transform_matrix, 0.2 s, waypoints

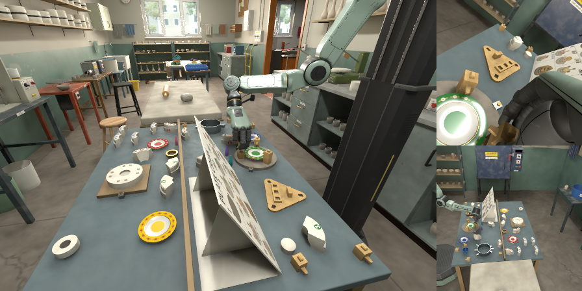R 541 -28 86, 0 1 -100, 1 100 1, 21, tips 20 35 149, 31 75 150, 8 76 150, -13 51 67. Base. Camera 794 705 501, -17 -86 -48, -98 20 -1
matrix: -1.000 0.011 -0.001 0.541 0.011 1.000 0.006 -0.028 0.001 0.006 -1.000 0.086; gripper: 0.021; thumb: 0.020 0.035 0.149; index: 0.031 0.075 0.150; middle: 0.008 0.076 0.150; ring: -0.013 0.051 0.067
base: 0.000 0.000 0.000

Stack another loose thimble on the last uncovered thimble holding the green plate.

matrix: -1.000 0.020 0.002 0.542 0.020 1.000 0.005 -0.028 -0.002 0.005 -1.000 0.072; gripper: 0.006; thumb: 0.022 0.053 0.144; index: 0.030 0.065 0.147; middle: 0.007 0.067 0.147; ring: -0.013 0.051 0.068
base: 0.000 0.000 0.001
